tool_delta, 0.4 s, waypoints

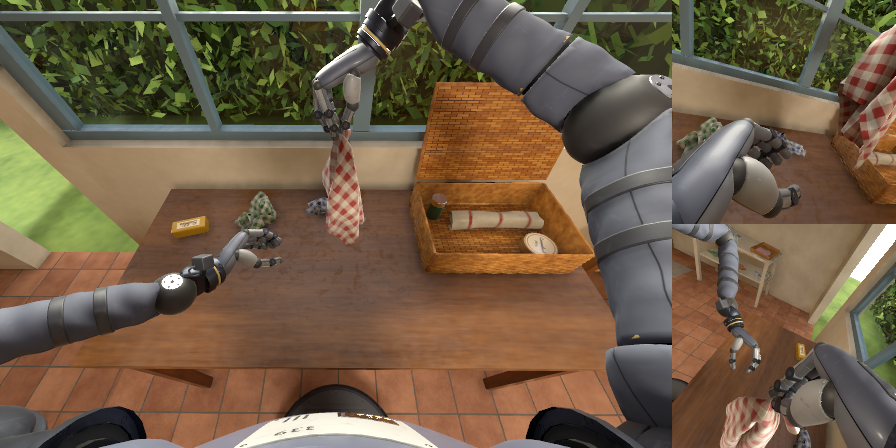R -1 265 422, -1 97 -25, -100 0 5, 0, tips 15 38 125, 25 47 125, 4 48 125, -12 48 122, -27 49 109. L -142 519 326, 81 55 21, 17 12 -98, 33, tips 14 -23 124, 21 -71 125, 4 -71 125, -12 -72 122, -28 -74 110. Base. Head 0 52. Camera 798, 0 79 62, 100 0 0

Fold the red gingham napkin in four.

R500500500t502521492i495489495m501495497r500500500l500500500 L495501533503514499501t500500500i500500500m500501500r500499500l500500500 B500500500
